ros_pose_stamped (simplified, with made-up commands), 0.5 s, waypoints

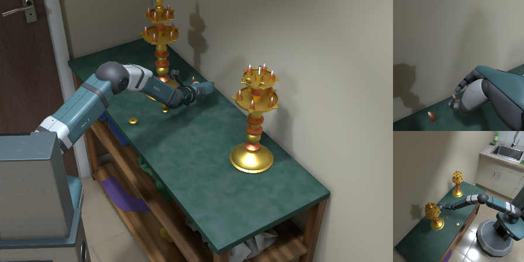R 703 -495 62, 90 -1 -43, 0 -100 1, 12, tips 15 28 125, 15 66 125, 7 43 74. Base. Camera -988 -404 1253, 76 -3 -65, -4 -100 0
pose: {position: {x: 0.7033, y: -0.4948, z: 0.0619}, orientation: {x: 0.846, y: 0.002, z: 0.534, w: 0.005}}
gripper: {position: 0.0120}
thumb: {thumb_x: 0.0147, thumb_y: 0.0277, thumb_z: 0.1246}
index: {index_x: 0.0151, index_y: 0.0663, index_z: 0.1254}
middle: {middle_x: 0.0067, middle_y: 0.0431, middle_z: 0.0739}
base: {forward: 0.0000, left: 0.0000, turn_left: 0.000}

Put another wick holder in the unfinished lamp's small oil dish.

pose: {position: {x: 0.7338, y: -0.5200, z: 0.0195}, orientation: {x: 0.838, y: -0.004, z: 0.545, w: 0.002}}
gripper: {position: 0.0119}
thumb: {thumb_x: 0.0148, thumb_y: 0.0272, thumb_z: 0.1246}
index: {index_x: 0.0147, index_y: 0.0665, index_z: 0.1256}
middle: {middle_x: 0.0057, middle_y: 0.0435, middle_z: 0.0733}
